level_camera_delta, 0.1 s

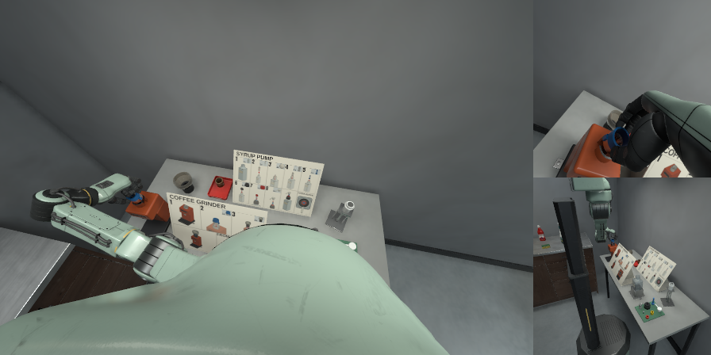R -546 695 364, 2 99 11, 38 -11 92, 32, tips 18 29 148, 30 81 150, 8 81 150, -14 52 68. Base. Head 12 57. Camera 961, 0 84 54, 100 0 0

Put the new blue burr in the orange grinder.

R500505500500500500485t504533489i498483495m499483494r500500500 B500500500 E500500
